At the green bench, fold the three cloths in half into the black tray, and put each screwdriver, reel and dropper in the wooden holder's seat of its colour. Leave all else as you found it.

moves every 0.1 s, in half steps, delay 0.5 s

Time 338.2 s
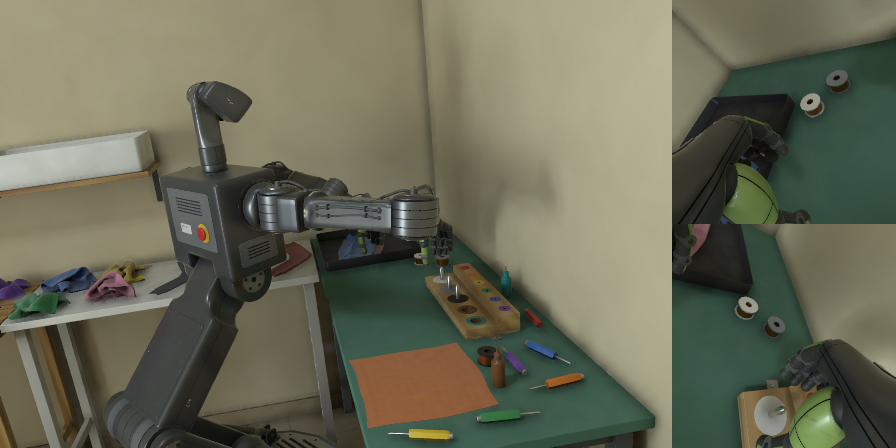C516 R548637618495600504548499588064t516507624i521586625m504586625r488586622l473588609e529577521 L510637653506600496436501423062t515491624i521415625m504414625r487414622l473412609e439585693

B496497489
B492495478
B487492466
B482489455
B479487446
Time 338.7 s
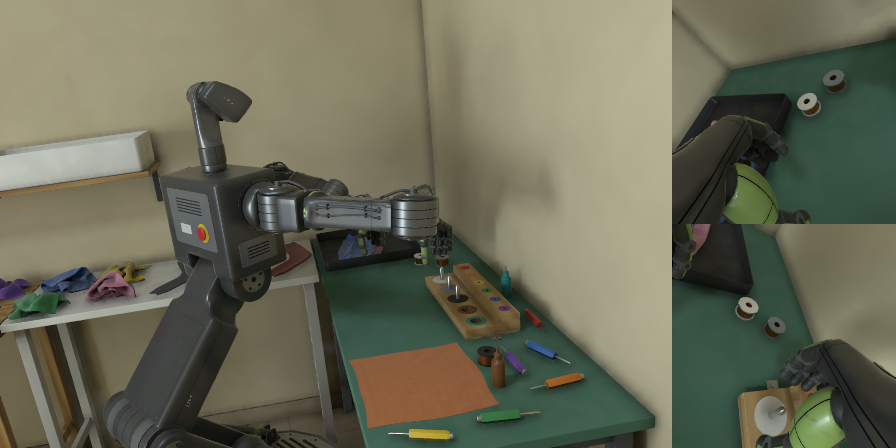C516 R548637618495600504548499588064t516507624i521586625m504586625r488586622l473588609e529577521 L510637652506600496436501423062t515491624i521415625m504414625r487414622l473412609e440585692

B476485439
B474484433
B472483428
B471483425
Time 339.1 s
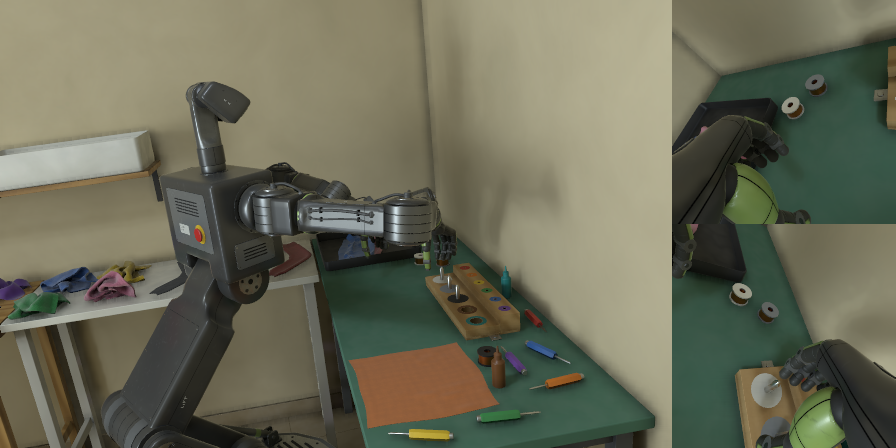C516 R549637606495600504553499585064t516507624i521586625m504586625r488586622l473588609e523577510 L513637642506600495431501428062t515491624i521415625m504414625r487414622l473412609e445585686

B470483424
B470483424
B472483427
B474484432
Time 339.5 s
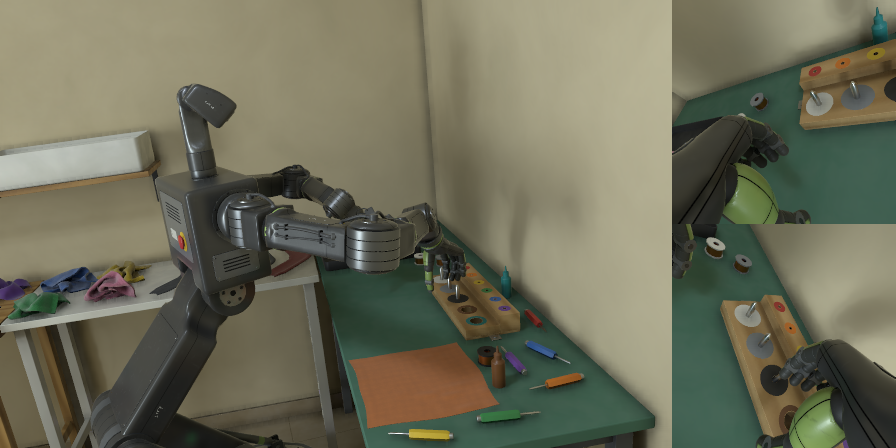C516 R545637563496600505570499572064t516507624i521586625m504586625r488586622l473588609e495577471 L517637606505600494417501444062t515491624i521415625m504414625r487414622l473412609e462585661

B476486439
B479487446
B483489455
B487492466
